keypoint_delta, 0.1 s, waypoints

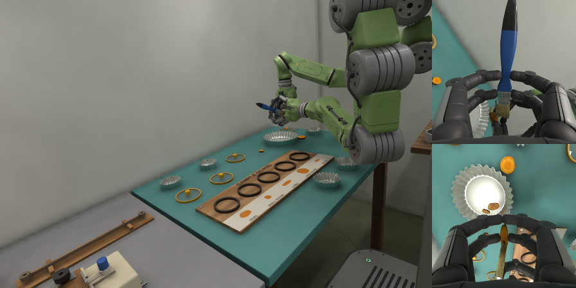R 292 283 1122, 0 100 0, 74 0 -68, 0, tips 18 -8 130, 18 5 130, -18 13 130, -18 -14 131. L 215 224 1073, -61 6 79, 30 -90 30, 10, tips 18 15 130, 18 -11 130, -18 -18 130, -18 19 130. Base. Camera 413, -5 30 95, 99 15 0

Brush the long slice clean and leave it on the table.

R499500500498501504505501498t500502499i500498499m500497499r500503499 L498499498495511496502492502t500495497i499510494m499508497r499490496 B500500500
